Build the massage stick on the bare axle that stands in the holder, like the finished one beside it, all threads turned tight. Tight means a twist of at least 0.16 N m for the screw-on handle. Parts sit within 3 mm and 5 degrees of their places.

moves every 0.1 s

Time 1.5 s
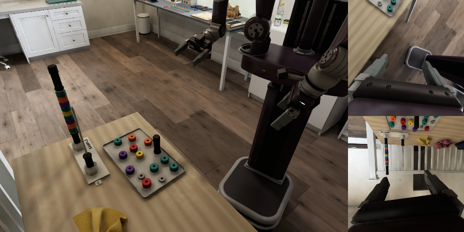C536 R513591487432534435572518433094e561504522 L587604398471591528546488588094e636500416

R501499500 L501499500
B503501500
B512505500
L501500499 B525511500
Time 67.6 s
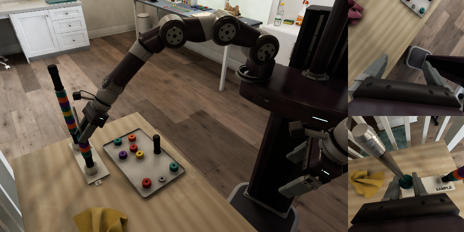C536 R416633407443573462444499583036e503548437 L572604340471592528546488588094e621500357

hold
hold
hold
hold
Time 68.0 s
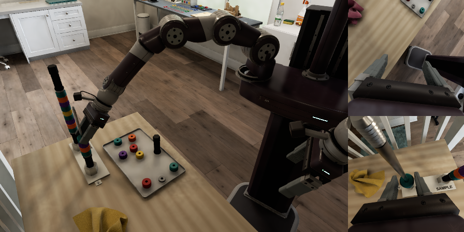C536 R416633407443573462443499582044e503548437 L572604340471592528546488588094e621500357

R508501505
R516503510
R527506517
R535510522500499500500
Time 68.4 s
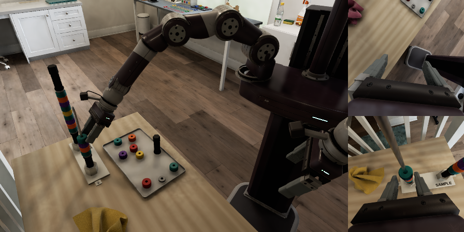C536 R421635409443573461443499582044e506546440 L572604340471592528546488588094e621500357

R538514521500493499500
R536517517500488498500
R531518511500484498500
R527517507501483499500
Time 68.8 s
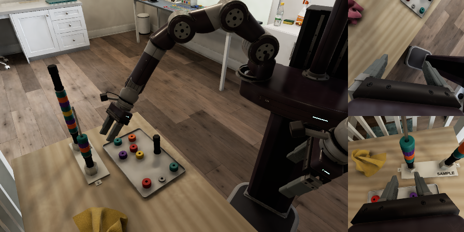C536 R437643418451574454432500573044e509547447 L572604340471592528546488588094e621500357

R526516506501482499500
R526515507501482499500
R526515507501482498500
R526515507501482499500
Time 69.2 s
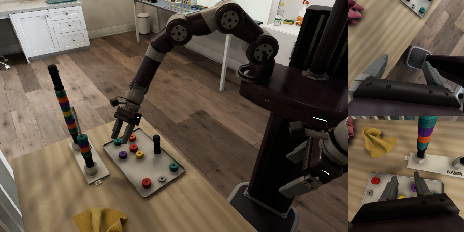C536 R447650421466576444415500552044e508551452 L572604340471592528546488588094e621500357

R525515507501483499500
R525516507501483499500
R525516507501483499500
R524517507501483500500
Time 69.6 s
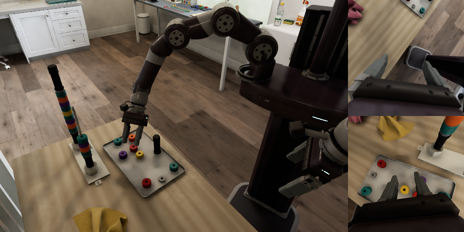C536 R458658424482577439404500528044e507556456 L572604340471592528546488588094e621500357

R518520506501487500500
R513522504501492500500
R508517501
R503509500500499500500
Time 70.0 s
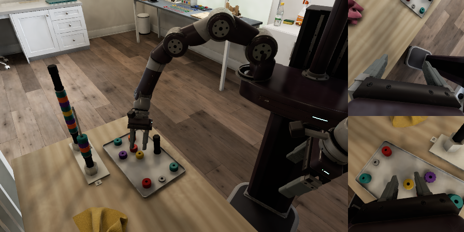C536 R463667426491578438401500515044e506564458 L572604340471592528546488588094e621500357

hold
hold
R501499500
hold
hold
